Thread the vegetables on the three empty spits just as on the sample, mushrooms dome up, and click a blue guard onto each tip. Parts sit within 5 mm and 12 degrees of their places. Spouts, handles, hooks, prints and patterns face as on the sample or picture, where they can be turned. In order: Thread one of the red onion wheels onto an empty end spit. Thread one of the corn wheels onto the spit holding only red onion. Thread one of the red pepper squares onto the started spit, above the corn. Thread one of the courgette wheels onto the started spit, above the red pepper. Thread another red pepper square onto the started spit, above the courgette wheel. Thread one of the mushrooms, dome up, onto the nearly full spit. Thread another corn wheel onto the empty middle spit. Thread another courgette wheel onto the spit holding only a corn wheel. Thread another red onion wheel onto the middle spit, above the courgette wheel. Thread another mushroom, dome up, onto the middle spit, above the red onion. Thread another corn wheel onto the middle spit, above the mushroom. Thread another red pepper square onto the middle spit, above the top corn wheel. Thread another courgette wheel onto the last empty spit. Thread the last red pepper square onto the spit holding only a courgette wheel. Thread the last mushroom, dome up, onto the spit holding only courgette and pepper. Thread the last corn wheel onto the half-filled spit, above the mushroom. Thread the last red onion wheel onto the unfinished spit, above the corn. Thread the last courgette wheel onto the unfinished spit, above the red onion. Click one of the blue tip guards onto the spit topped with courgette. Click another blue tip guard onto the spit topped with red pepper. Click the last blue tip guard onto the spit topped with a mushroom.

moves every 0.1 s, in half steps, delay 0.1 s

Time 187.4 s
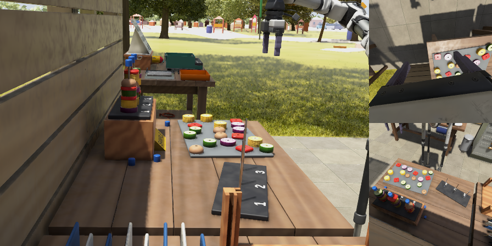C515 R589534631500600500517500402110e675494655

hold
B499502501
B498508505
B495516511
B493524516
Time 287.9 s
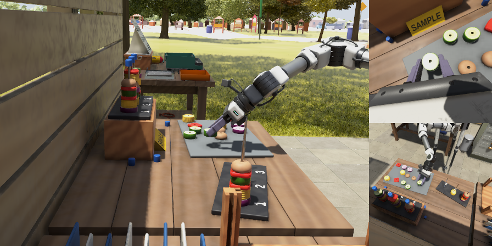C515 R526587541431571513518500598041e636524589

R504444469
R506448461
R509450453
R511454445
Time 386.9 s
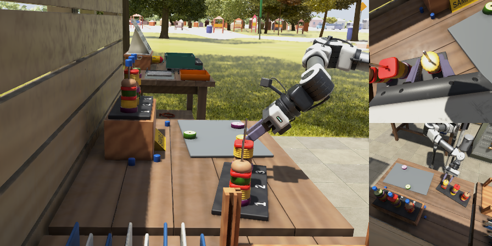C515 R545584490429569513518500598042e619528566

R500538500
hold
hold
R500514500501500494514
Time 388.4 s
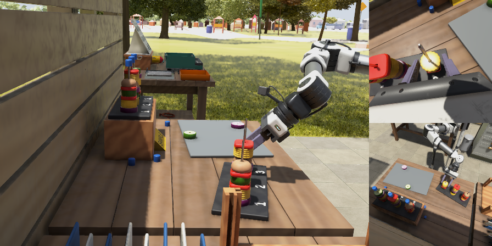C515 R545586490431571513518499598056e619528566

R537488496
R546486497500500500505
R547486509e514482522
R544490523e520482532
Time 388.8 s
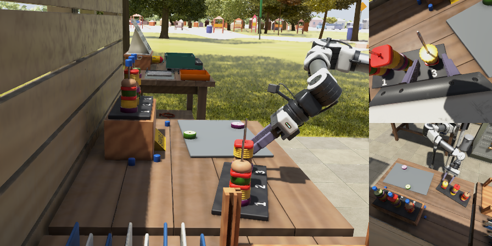C515 R553583489431571513518500598056e621526568

R537494542500500500500e529486545
R531496559
R526498576
R520500592
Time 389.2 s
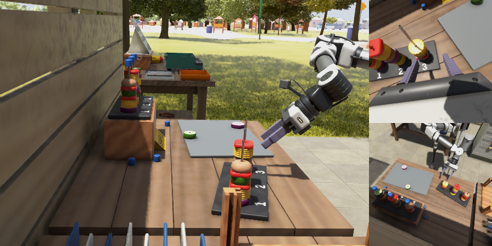C515 R561582500430571513518500598061e629523580

R515504607
R514504620
R510506627e601492581
R507506630
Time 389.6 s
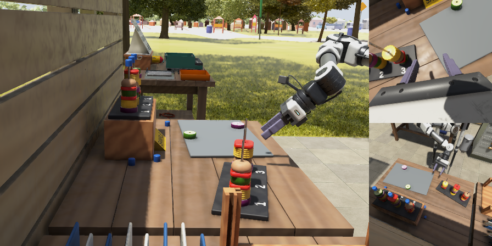C515 R564582523431571513518500598061e647523598

R502506630
R500506631e598502549
R495506631e594498540
R492506629e582496528
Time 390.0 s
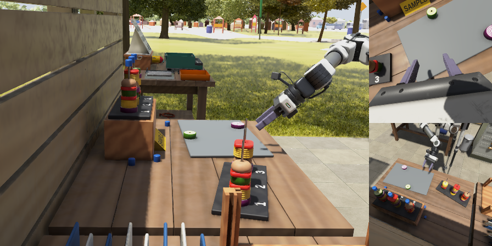C515 R564584551431571513518500598061e669523609

R486506626
R483506625
R479504618e540500510
R476508610e524496505
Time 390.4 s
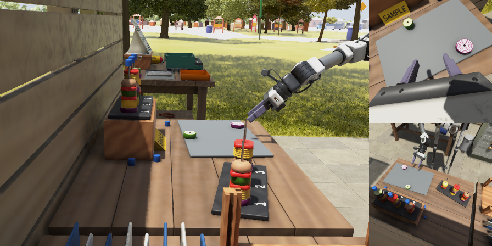C515 R561585578431571513518500598061e681523612

R477514595
R481522577
R488530554
R492534536
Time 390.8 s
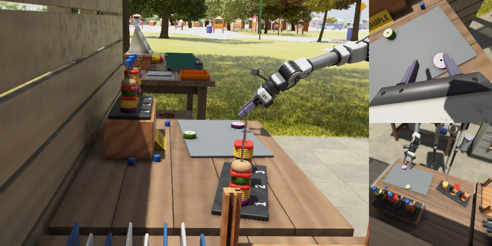C515 R556588597431571513518500598061e682525613

R496528518
R499518506
hold
R500502500
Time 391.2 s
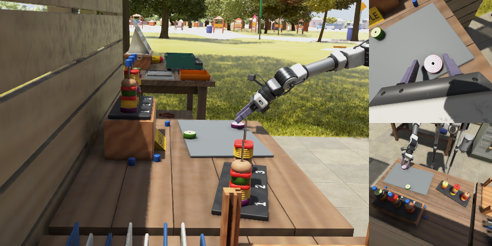C515 R556594601431571513518500598061e682528614

hold
hold
hold
R499504502
R501508503
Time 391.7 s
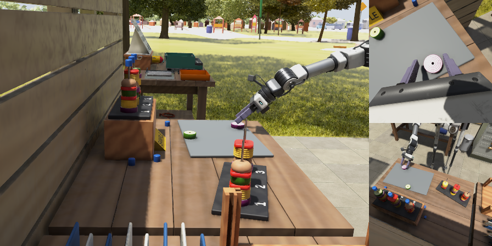C515 R556594601431571513518499598061e682529614

R501512503
R501512503
R499512502
R500512500
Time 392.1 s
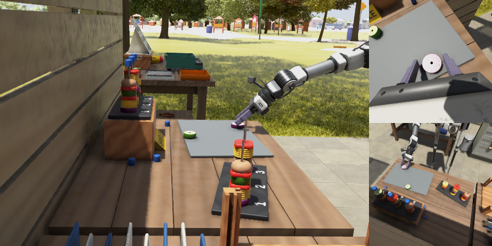C515 R556596601431571513518500598061e682530614

R500512500
R500510500
R500506500
hold
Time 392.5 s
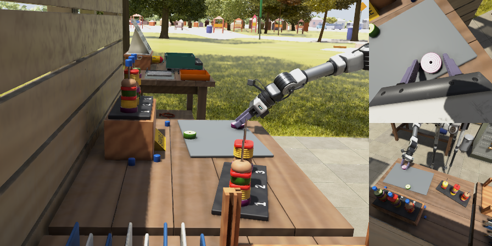C515 R556598601431571513518500598061e682532614

hold
R500500500500500500482
hold
hold
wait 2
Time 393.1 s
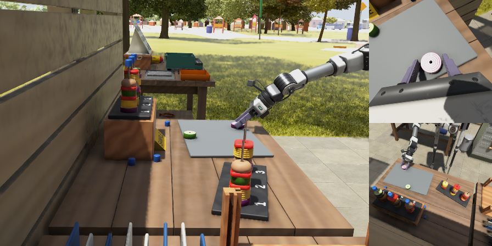C515 R556598601431571513518500598051e682532614

hold
hold
R500500500500500500495
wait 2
R500488500
R501476498
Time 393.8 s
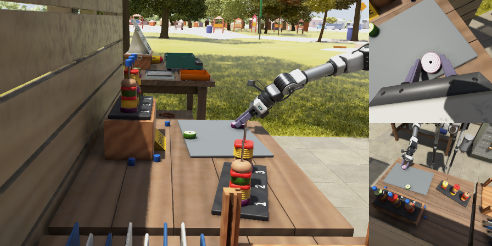C515 R556598601431571513518500598048e682531614

R500464496e502470496
R498460490e498466495
R496458476
R495458460
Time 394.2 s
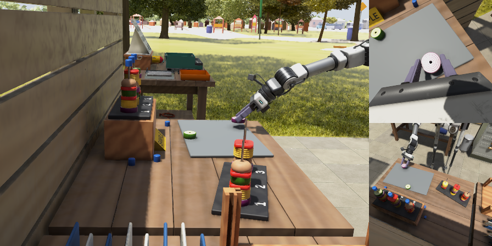C515 R556591600431571513518500598048e682525613

R494458439
R491458422
R490458404
R488456390e452470479
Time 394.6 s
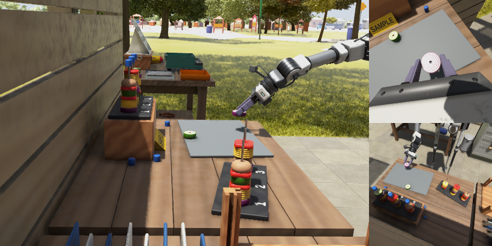C515 R554582586431571513518500598048e676521611

R487456383e442466472
R487458379e436468467
R486460376e430472462
R485462373e425480458
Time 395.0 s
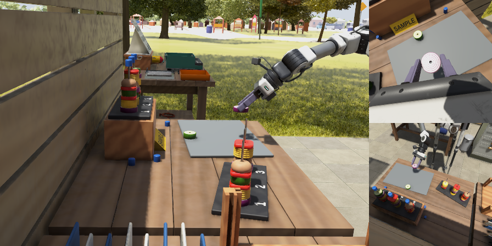C515 R552572560431571513518499598048e663514604

R485464373e420508459
R486466376e417510451
R486466376e418492439
R485464373e422478427
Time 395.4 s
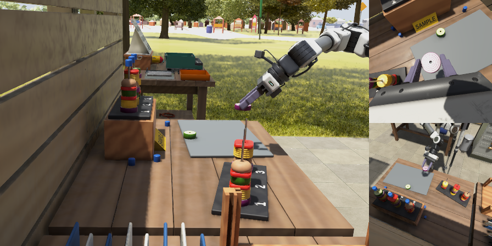C515 R549565534431571513518500598048e645513593

R485464373e420502426
R486466376e422514423
R487474383
R488480390
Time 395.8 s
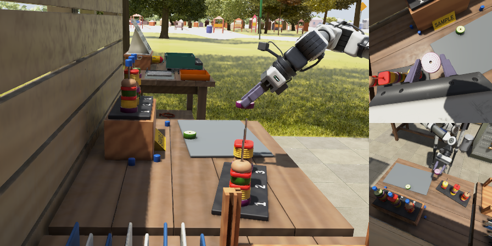C515 R546558507431571513518500598048e629513576

R492492414
R494504442
R495512469
R499514488
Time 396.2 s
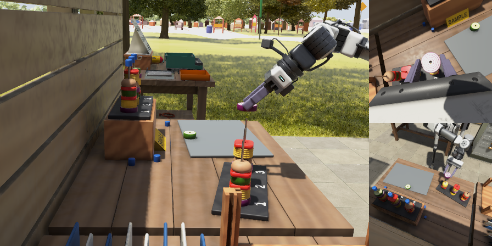C515 R544557490431571513518499598048e622513565

R500512500
R499510502
R500506500
hold
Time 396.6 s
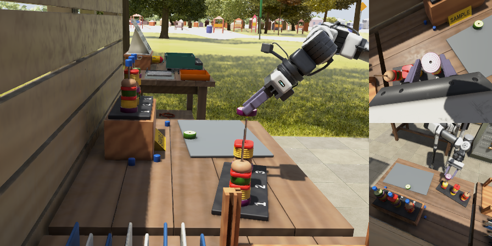C515 R544559490431571513518500598048e622514565

hold
hold
R499502502
R501506503
R501510503
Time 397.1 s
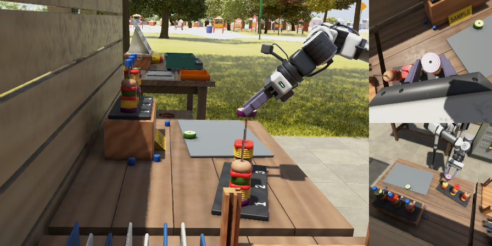C515 R544560490431571513518500598048e622515565

R502514501
R500520500
R500530500
R500546500
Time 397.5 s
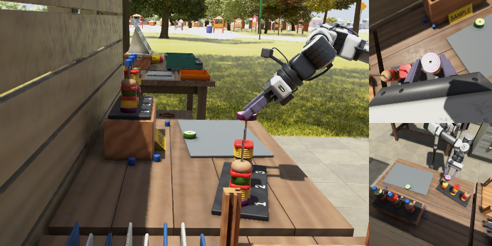C515 R544563490430571513518500598048e622516566

R500568500
R500580500
R500580500
R500564500
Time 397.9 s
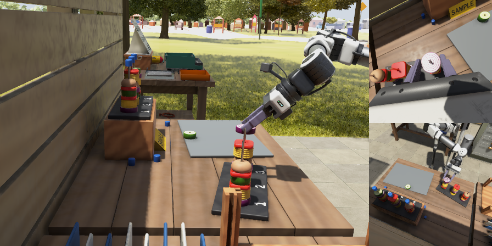C515 R545574490430570513518500598048e620523566

R500544500
R500524500
hold
hold
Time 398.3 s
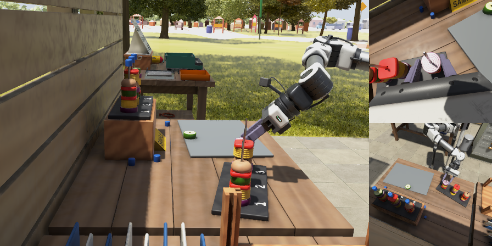C515 R545580490430570513518500598048e619525566

R500506500499500497514
R500502500
R500500500
hold
hold
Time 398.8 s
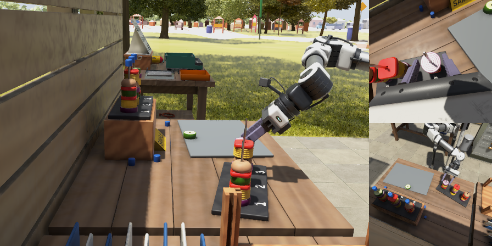C515 R545580490430571513518500598062e619525566

hold
hold
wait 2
R500488500
R500474500
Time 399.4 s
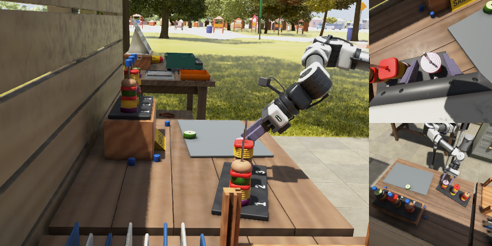C515 R545579490431571513518500598062e620524566

R499454502
R498442504500500500492
R497440507
R494444513
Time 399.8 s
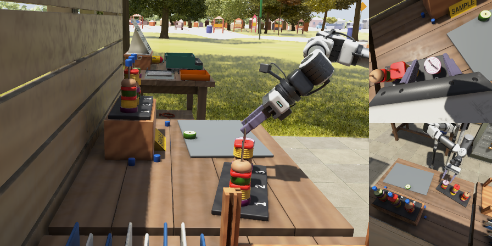C515 R544568491430571513518500598062e621519567

R491452520
R488460525
R484468532
R480476537
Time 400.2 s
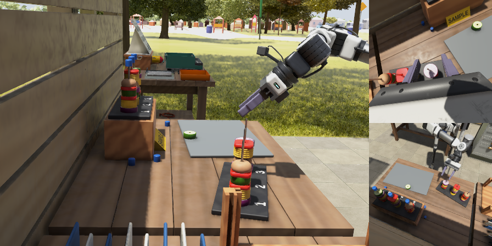C515 R542559496431571513518500598054e624516570

R478484542
R477492549
R474502554e517500526
R472510560
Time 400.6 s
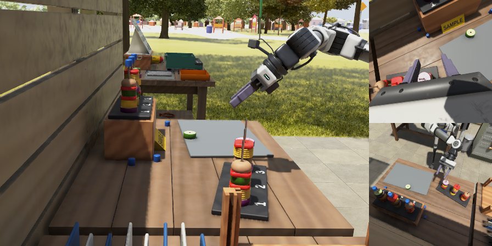C515 R537557506431571513518500598054e627515575

R468518567
R466528572
R463536578
R459542585
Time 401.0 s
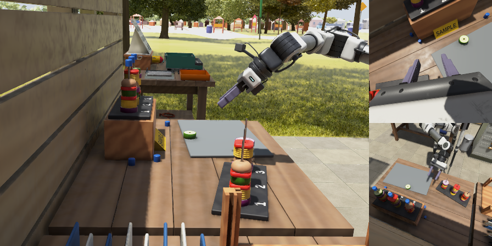C515 R529563521431571513518500598054e631520581

R455552594
R453558599
R450562600
R452564601
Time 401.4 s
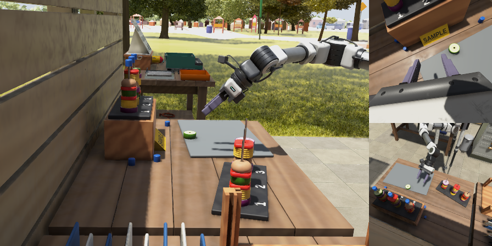C515 R519575542431571513518500598054e634529587

R457564590
R462562579
R471554561
R479546543
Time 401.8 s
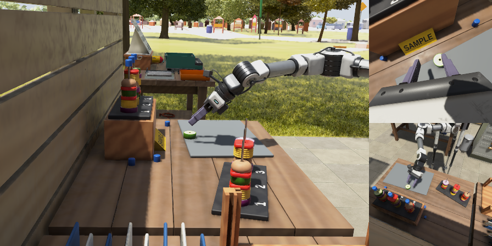C515 R510588559431571513518500598054e634538589

R490532522
R497518507
R499506502
hold
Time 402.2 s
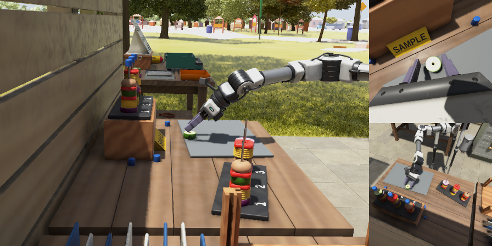C515 R509593562431571513518500598054e634541589

hold
hold
R502502501e500492500
R501506503
R503510504
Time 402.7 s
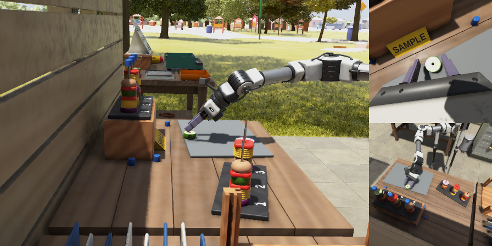C515 R509593562430571513518500598054e634540589

R501512503
R501512503
R500510500
R500510500
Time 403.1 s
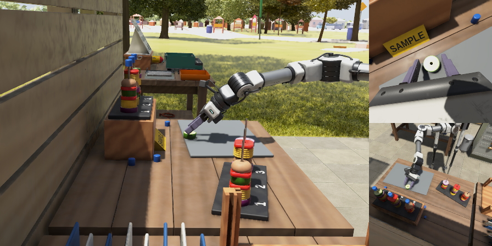C515 R509595563431571513518500598054e634541589

R500512500
R500512500
R500512500
R500510500
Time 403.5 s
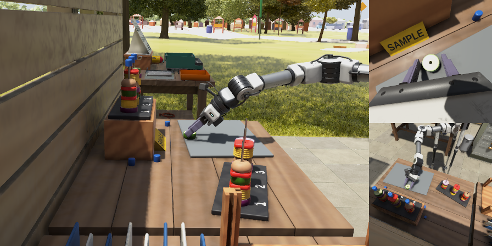C515 R509597563430571513518500598054e634543589

R500506500
hold
R500500500500500500483
hold
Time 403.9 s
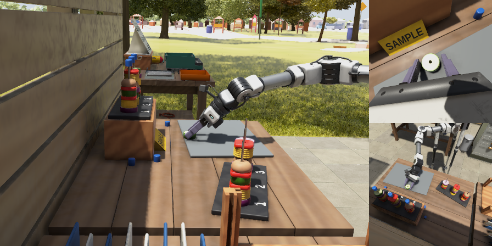C515 R509598563430571513518500598054e634543589

hold
hold
hold
hold
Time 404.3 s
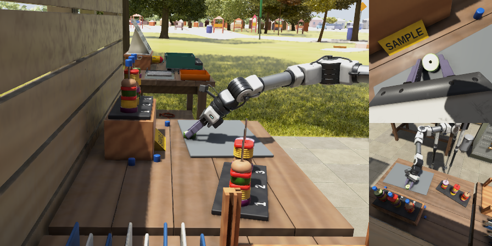C515 R509598563430571513518500598041e634543589

R500490500
R501476498500500500495
R502464496
R503458493
R509454480
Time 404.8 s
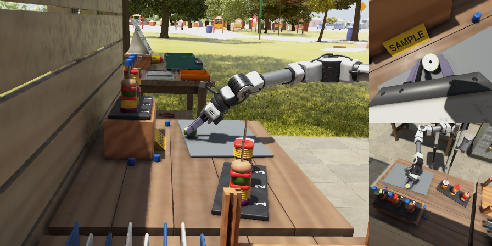C515 R510593562430571513518500598041e634540589

R517454464
R526452446
R532450429
R539448414
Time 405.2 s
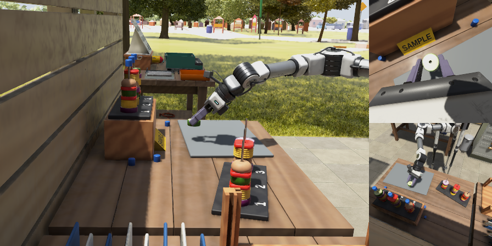C515 R514583553430571513518500598040e635533589

R544446403
R546446398e487452476
R550448395501500498500e483454470
R549450393e478460463
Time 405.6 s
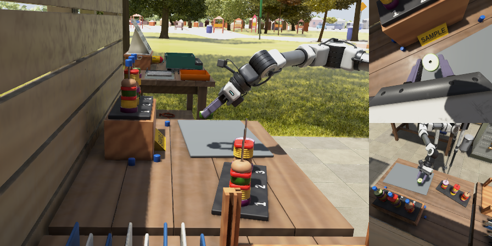C515 R524572533430571513518500598040e632524585

R549452393
R550454391
R552456392
R549462397
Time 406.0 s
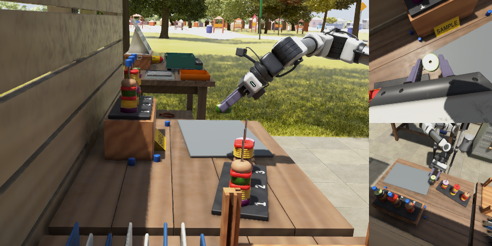C515 R535561510431571513518500598040e627517575

R542470407
R533486427
R524500449
R513510473
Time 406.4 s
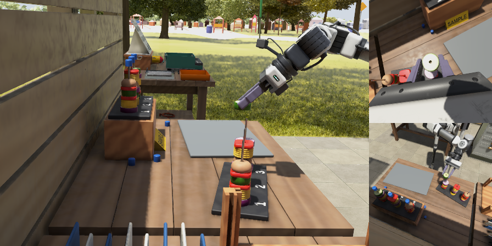C515 R543556492431571513518500598040e623514566

R504514491
R500514500
R500510500
hold
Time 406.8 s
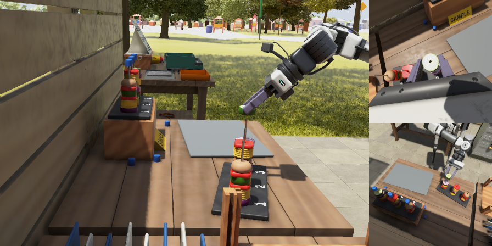C515 R544559490431571513518500598040e622515565

hold
hold
R499502502
R498506504
R498512504
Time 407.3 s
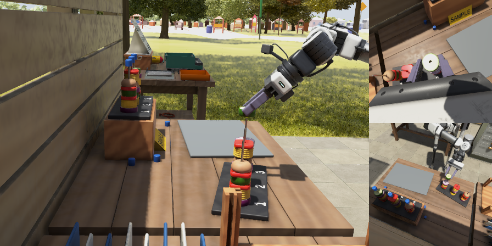C515 R544560490431571513518500598040e622515565

R499518502
R500528500
R501540498
R500560500
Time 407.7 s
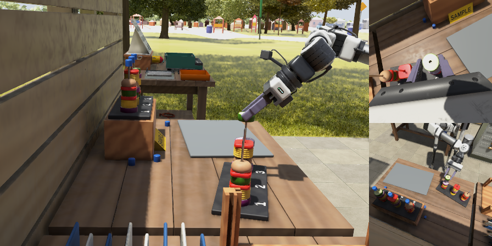C515 R544564490430571513518500598040e621518566

R500576500
R500570500
R500550500
R500528500
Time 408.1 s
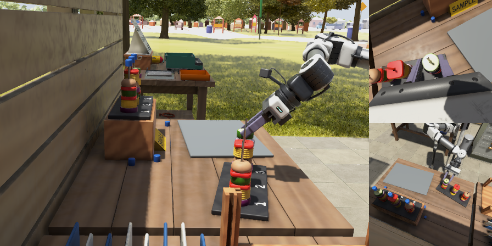C515 R544576490430570513518500598040e620524566

hold
hold
R498506499501500498513
R498500499
hold
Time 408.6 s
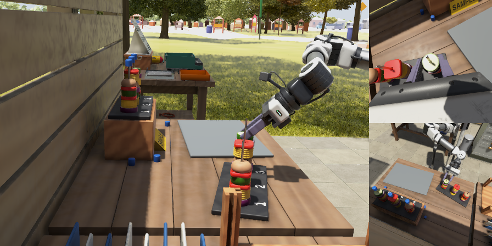C515 R544577490430570513518499598047e620524566

hold
hold
R504488500
R509476500
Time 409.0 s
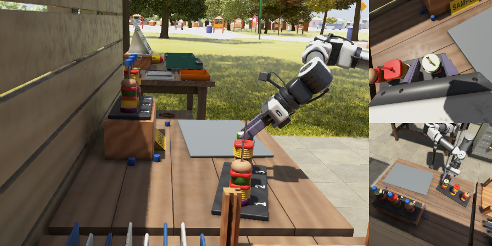C515 R544576490431571513518499598053e620523566

R515462501
R517454501498502499500e511468505
R516454512499502497500
R512458526499502497500
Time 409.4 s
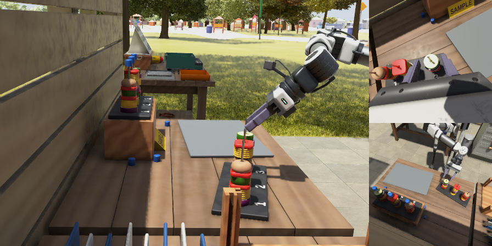C515 R548567491431571513519500598053e622517567

R507466541499502497500
R504470553499504497500
R502474565500506496500
R501476578500506496500
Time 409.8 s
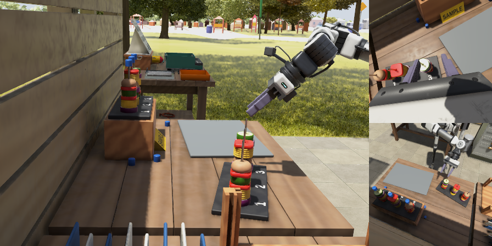C515 R549560502433573515522500598053e628514575

R497480594498506495500
R494482610499508493500
R489486621499510493500
R489488625498512490500
